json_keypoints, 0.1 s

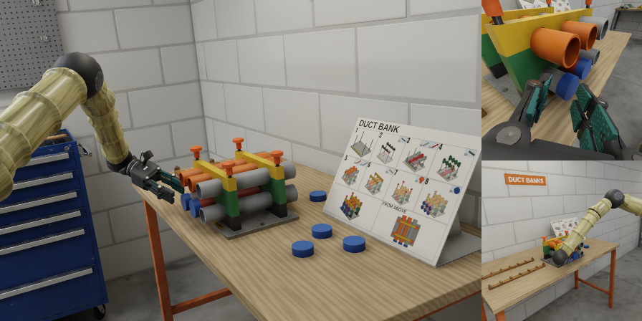R 850 -93 83, 1 -91 -42, -95 12 -27, 42. Base. Camera -253 -975 526, 84 48 -25, 47 -88 -10
{"arm": {"points": [849.7, 16.1, 132.6, 879.9, -96.7, 91.2, 821.0, -89.4, 74.2]}, "base": [0.0, 0.0, 0.000]}

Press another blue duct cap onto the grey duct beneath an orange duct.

{"arm": {"points": [848.8, 9.7, 128.1, 879.1, -103.1, 86.7, 820.2, -95.8, 69.8]}}
